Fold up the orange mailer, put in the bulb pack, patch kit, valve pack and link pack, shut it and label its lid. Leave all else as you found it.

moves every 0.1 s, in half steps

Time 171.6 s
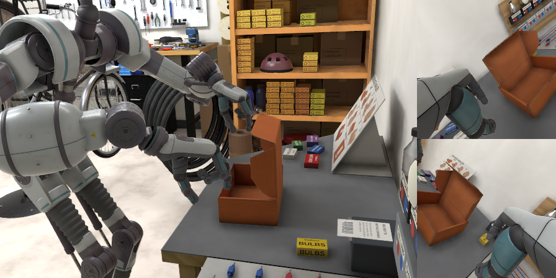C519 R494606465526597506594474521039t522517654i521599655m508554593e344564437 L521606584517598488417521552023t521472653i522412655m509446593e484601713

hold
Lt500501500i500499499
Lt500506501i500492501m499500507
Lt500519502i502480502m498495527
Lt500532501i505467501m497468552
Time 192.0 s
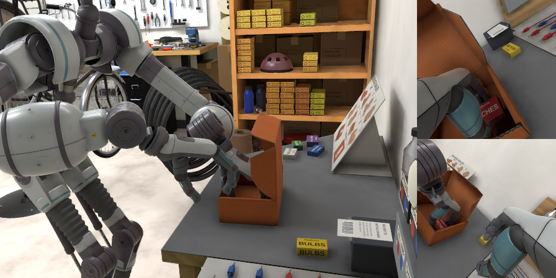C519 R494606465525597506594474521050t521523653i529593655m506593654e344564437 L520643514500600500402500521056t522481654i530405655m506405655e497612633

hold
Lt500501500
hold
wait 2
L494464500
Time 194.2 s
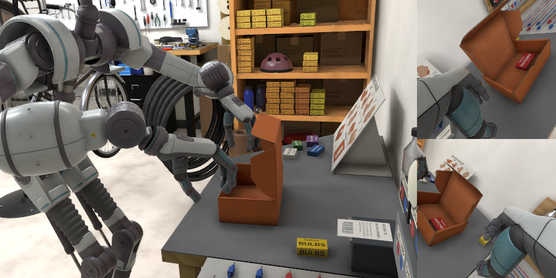C519 R494606465526596506594474521050t521523653i529593655m506593654e344564437 L520621581500600500422500562054t521479653i530405655m506404655e492589712

L613518571500502500500e480456562
L617520567e484464547
L617518565
L619516566
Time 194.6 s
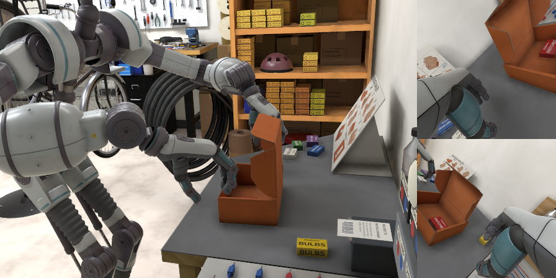C519 R494606465525597506594474521050t521523653i529593655m506593654e344564437 L543624595500600500423499564054t521479653i530405655m506404655e489581722

L617518565
L617518567
L617518565
L617516565
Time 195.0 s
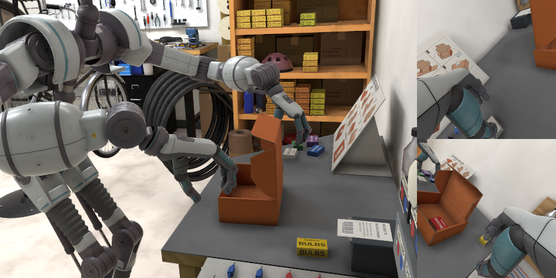C519 R494606465525597506594474521050t521523653i529593655m506593654e344564437 L570628610500600500423499564054t521479653i530405655m506404655e489578724

L616518563e513490490
L617518565
L609518562500500500500
L570510541
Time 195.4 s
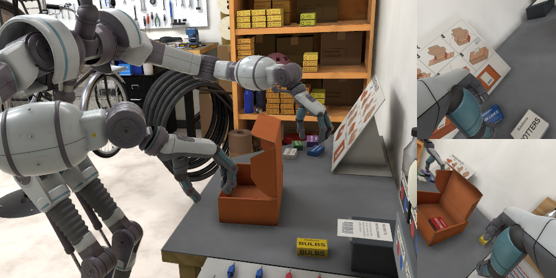C519 R494606465525597506594474521050t521523653i529593655m506593654e344564437 L593632624499600500423499564054t521479653i530405655m506404655e492577721

L527504515
hold
hold
hold
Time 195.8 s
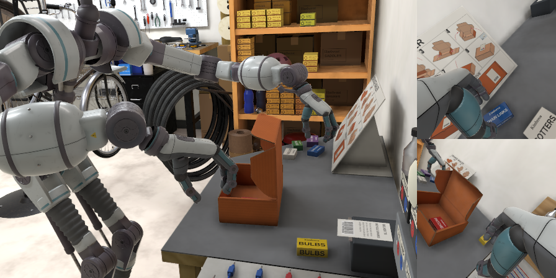C519 R494606465525597506594474521050t521523653i529593655m506593654e344564437 L596632626499600500423499564054t521479653i530405655m506404655e493577720

hold
L491518484499496498500t500502500i500499500m500499500
L482534471499490498500t500505500i500496500m500496500
L477544468500490500500
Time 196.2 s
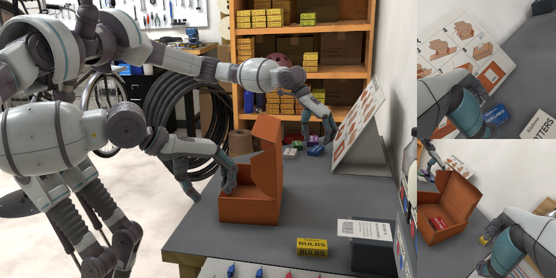C519 R494606465525597506594474521050t521523653i529593655m506593654e344564437 L595634624500600500422500562056t521480653i530404655m506404655e493579719

L485540478500492500500
L491542488
L498540494i500499500
L500526500
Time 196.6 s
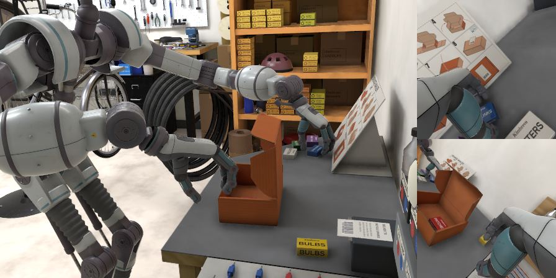C519 R494606465525597506594474521050t521523653i529593655m506593654e344564437 L592643620500600500419500558063t521484653i530401655m506400655e492583718

L500510500
hold
Lt500498500i500502500m500502500
Lt500495500i500505500m500505500
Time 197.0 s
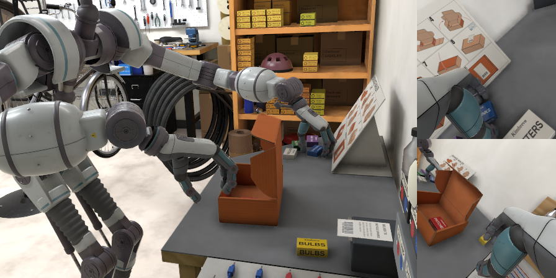C519 R494606465525597506594474521050t521523653i529593655m506593654e344564437 L592645620500600500419500559062t521484653i530401655m506401655e492584717

hold
Lt500495500i500505500m500505500
Lt500495500i500505500m500505500
Li500506500m500505500
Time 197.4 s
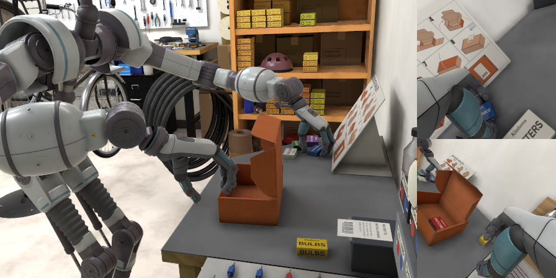C519 R494606465525597506594474521050t521523653i529593655m506593654e344564437 L592645620500600500419500559054t521480653i530405655m506407655e492584717

Lt500496500i500506500m500505500
Lt500495500i500506500m500505500
Lt500495500i500506500m500505500
Lt500495500i500506500m500505500
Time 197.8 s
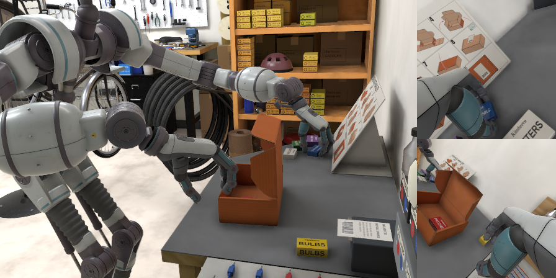C519 R494606465525597506594474521050t521523653i529593655m506593654e344564437 L592645620500600500419500559043t521476654i530412655m506414655e492584717

Lt500494500i500507500m500505500
Lt500494500i500507500m500505500
Lt500499500i500508500m499500500
Lt500496499i500503499m500501499
Lt500493498i500505498m500502499
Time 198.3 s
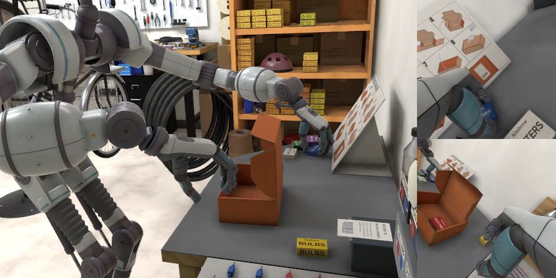C519 R494606465525597506594474521050t521523653i529593655m506593654e344564437 L592645619500600499419501559038t521474654i530416655m506416655e492584717

Lt501488498i500506498m500504499
Lt501488498i500508498
Lm500504499
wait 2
L500466500
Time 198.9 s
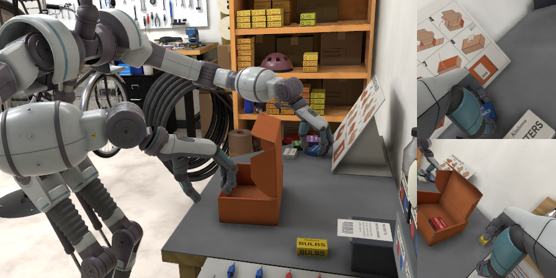C519 R494606465525597506594474521050t521523653i529593655m506593654e344564437 L592645620500600500419500559036t522473653i530416655m506416655e492584718

L497432499e507470512
L483414490499498498500
L456430477500496500500
L421452458500492500500
